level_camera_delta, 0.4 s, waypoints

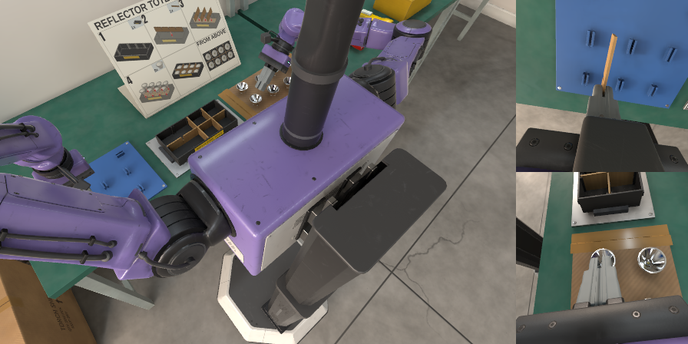R 27 666 740, -47 71 -53, -75 0 66, 4. L -406 635 317, -1 100 0, 73 1 68, 2. Base. Camera 726, 2 86 52, 100 -3 0

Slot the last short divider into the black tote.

R500500501500500500503 L616497614500500499498 B500500500
